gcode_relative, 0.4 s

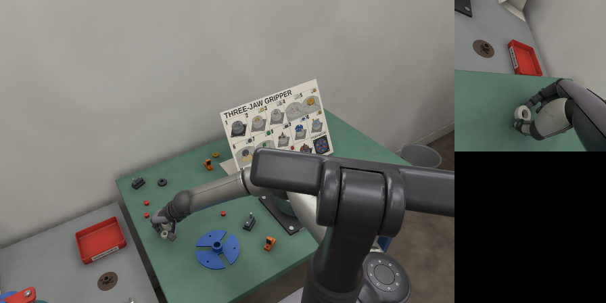R 593 108 862, 0 0 -100, 81 59 0, 11, tips 13 23 104, 13 56 105, 6 36 60, -8 34 53. Base. Camera -79 202 1721, 69 -35 -64, -49 -87 -5

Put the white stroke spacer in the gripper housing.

G91 G1 X0.5 Y0.3 Z11.0 A0.0 B0.0 C0.0 S0.0
M100 (middle) 0.1 0.2 -4.8
M100 (ring) 0.0 0.1 -1.4
